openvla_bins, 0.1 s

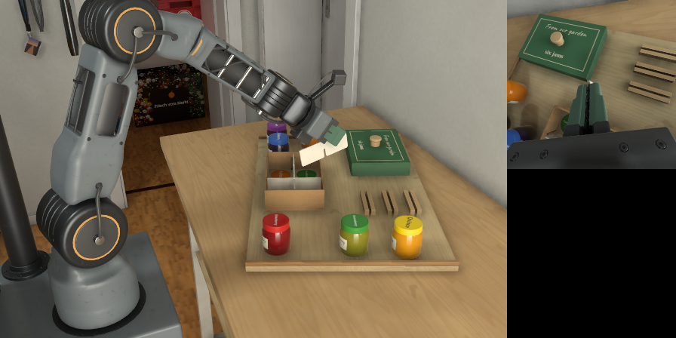R 171 -71 1157, 72 38 58, 42 43 -80, 2. Camera 613, -4 -89 -46

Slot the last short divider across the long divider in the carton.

122 127 131 128 138 138 0
